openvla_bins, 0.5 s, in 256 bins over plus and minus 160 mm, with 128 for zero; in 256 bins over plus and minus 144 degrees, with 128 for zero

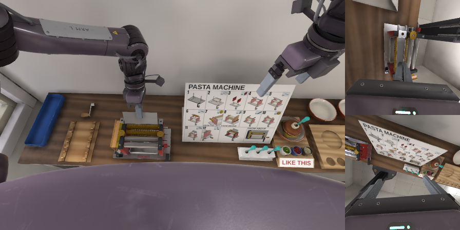R 277 -77 418, 0 45 89, 94 -31 16, 110. L -128 -1 652, 0 78 63, -3 63 -78, 1. Base. Head 0 63. Camera 775, 0 -45 -89

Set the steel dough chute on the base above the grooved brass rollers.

128 128 128 128 128 128 255 128 132 136 128 128 128 0 128 128 128 128 128
